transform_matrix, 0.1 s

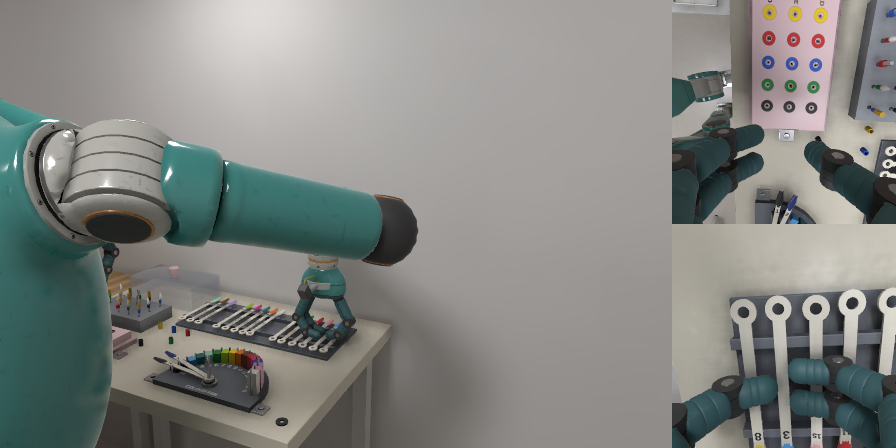R 483 -316 15, -3 -2 -100, 16 99 -3, 6, tips 0 -13 130, 12 11 130, -12 11 130. L 331 79 143, 0 1 -100, 99 -16 0, 29, tips 0 24 146, 12 -22 147, -12 -22 147. Base. Camera -436 -586 474, 94 25 -23, 26 -96 1
right matrix: -0.986 0.164 -0.026 0.483 0.165 0.986 -0.022 -0.316 0.022 -0.026 -0.999 0.015; gripper: 0.006; thumb: 0.000 -0.013 0.130; index: 0.012 0.011 0.130; middle: -0.012 0.011 0.130
left matrix: 0.165 0.986 0.004 0.331 0.986 -0.165 0.009 0.079 0.009 0.002 -1.000 0.143; gripper: 0.029; thumb: 0.000 0.024 0.146; index: 0.012 -0.022 0.147; middle: -0.012 -0.022 0.147
base: 0.000 0.000 0.000

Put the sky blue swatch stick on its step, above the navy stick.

right matrix: -0.986 0.164 -0.027 0.483 0.165 0.986 -0.024 -0.316 0.023 -0.028 -0.999 0.014; gripper: 0.005; thumb: 0.000 -0.010 0.130; index: 0.012 0.009 0.131; middle: -0.012 0.009 0.131
left thumb: 0.000 0.024 0.145
